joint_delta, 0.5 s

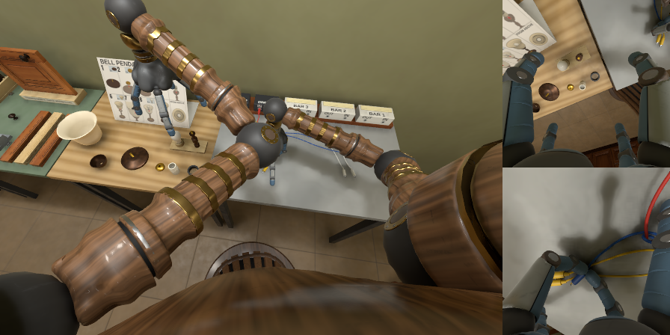R joints 56 50 -97 110 52 -99 152, 566 -182 4, -4 0 -100, -14 -99 0, 2, tips 0 -10 163, 146 0 157, 0 11 164, -146 0 157. L joints -54 69 69 107 -74 -116 44, 657 166 287, 0 0 -100, 0 -100 0, 195, tips 0 110 179, 110 0 179, 0 -110 179, -110 0 179. Torso joints 423. Base. Camera 101 -14 798, 47 -8 -88, -18 -98 0

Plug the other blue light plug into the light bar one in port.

R500500500500500500500499t500504498i487500510m500494496r513500510 B500500500
